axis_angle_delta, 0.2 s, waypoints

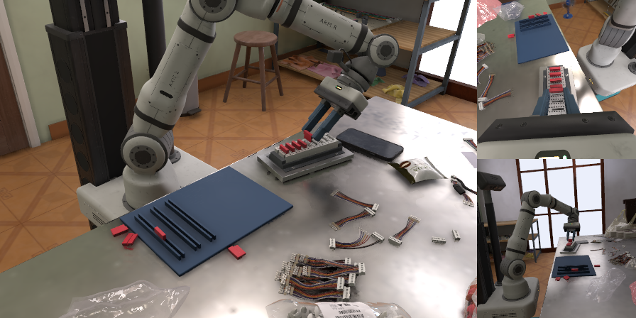R 406 201 820, -20 -68 -70, -96 28 0, 27. Camera 871 -530 1271, -58 62 -52, 72 69 1

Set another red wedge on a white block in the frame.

position: 0.0 0.0 -0.2; rotation: 0.14 0.64 -0.76 0.3; gripper: 0.0
